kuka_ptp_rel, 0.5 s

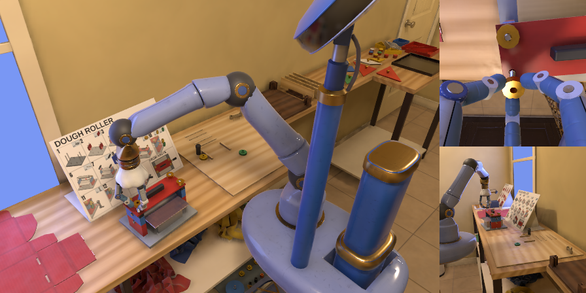R joints -30 35 39 81 -22 72 -170, 352 425 154, 0 0 -100, -49 -87 0, 20, tips 0 -17 146, 16 9 146, -16 9 146. Torso joints 517. Base. Camera -398 739 909, 62 -53 -58, -65 -76 -1

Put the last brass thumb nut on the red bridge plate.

PTP_REL {A1 -0.09, A2 0.53, A3 -0.15, A4 -0.40, A5 -0.24, A6 -0.09, A7 -0.10}
GRIP(5.5)
